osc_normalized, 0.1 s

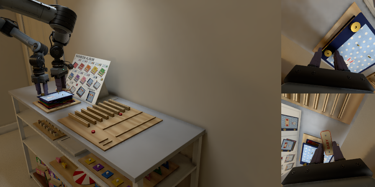R 382 -150 151, 0 0 -100, -87 -50 0, 30. L 356 74 72, 1 0 -100, 51 -86 0, 40. Base. Camera -175 -1346 555, 67 66 -34, 70 -71 -1

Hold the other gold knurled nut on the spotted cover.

[0.000, 0.000, 0.000, 0.000, 0.000, 0.000, 0.42, 0.020, -0.001, 0.025, 0.000, -0.001, 0.027, 0.16, 0.000, 0.000, 0.000]
